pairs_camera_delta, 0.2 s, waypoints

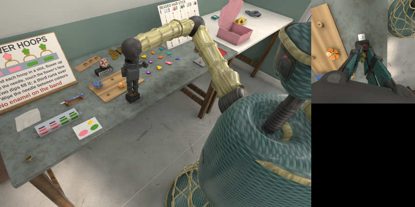R -119 -76 934, -7 68 73, 28 72 -64, 17. Base. Camera 706, 7 -69 -72

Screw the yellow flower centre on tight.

position x=+0 y=+1 z=+0 rotation rx=+0.0 ry=+0.1 rz=+0.1 grip=-9
